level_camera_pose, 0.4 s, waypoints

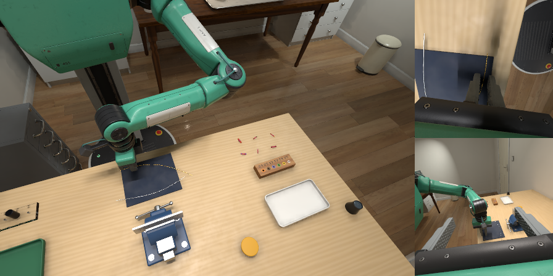R -489 271 216, 95 12 28, 29 -5 -96, 110. L -213 615 336, -1 100 0, -28 0 96, 14. Camera 632, 4 80 59, 100 -5 0
R378568304595512528529495404110 L447654334499600500472500596014

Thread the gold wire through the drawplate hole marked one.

L447655334499600500472500596014
